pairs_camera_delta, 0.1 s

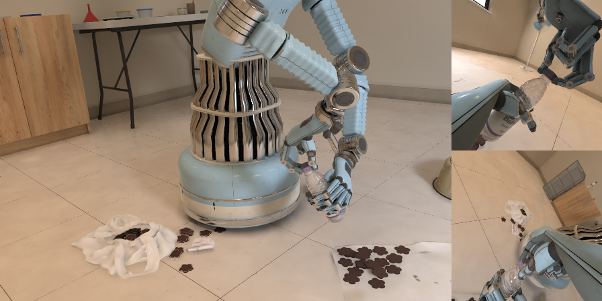R 215 42 1085, 43 80 41, -81 15 57, 22, tips 15 68 128, 26 106 127, 6 107 127, -9 65 58, -21 62 51. L 246 133 1136, -81 56 17, -5 -35 94, 19, tips 17 -63 128, 24 -104 127, 6 -92 128, -11 -108 122, -28 -126 107. Camera 739, -7 -94 -32

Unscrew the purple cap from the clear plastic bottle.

R: position x=+3 y=-3 z=+2 rotation rx=-12.7 ry=-18.6 rz=-7.9 grip=-15 thumb thumb_x=+2 thumb_y=+17 thumb_z=-5 index index_x=-2 index_y=-12 index_z=-3 middle middle_x=+0 middle_y=-11 middle_z=-3 ring ring_x=-1 ring_y=+0 ring_z=+0 little little_x=+1 little_y=+0 little_z=+0 | L: position x=+0 y=+0 z=+0 rotation rx=-0.3 ry=+0.1 rz=+0.0 grip=-15 thumb thumb_x=+0 thumb_y=-10 thumb_z=-1 index index_x=+0 index_y=+7 index_z=-1 middle middle_x=+0 middle_y=+7 middle_z=-2 ring ring_x=+0 ring_y=+0 ring_z=+0 little little_x=+0 little_y=+0 little_z=+0
